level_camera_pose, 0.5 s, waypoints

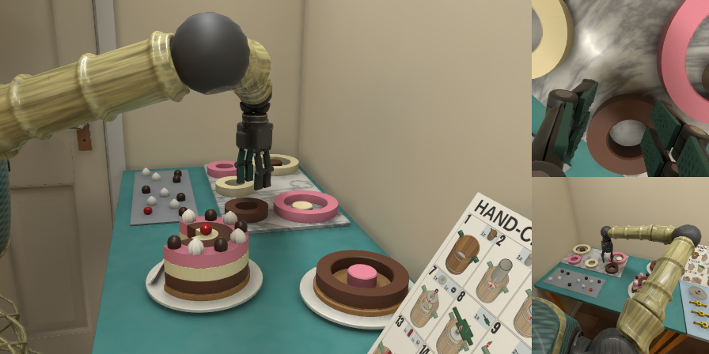R -25 402 1183, -1 100 -1, 69 0 -72, 55. Camera 481, 1 32 95, 100 -2 0
R494601546499600499569500428055

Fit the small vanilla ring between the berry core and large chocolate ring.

R475603582499600500569500428055
